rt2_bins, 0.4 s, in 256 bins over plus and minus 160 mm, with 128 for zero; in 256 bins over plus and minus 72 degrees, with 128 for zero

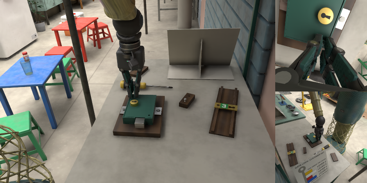R 661 -3 864, -1 0 -100, -97 24 1, 8. Camera 638 -699 1276, 4 85 -52, 99 -10 -8

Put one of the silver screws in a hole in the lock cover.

0 134 123 129 128 128 45 255
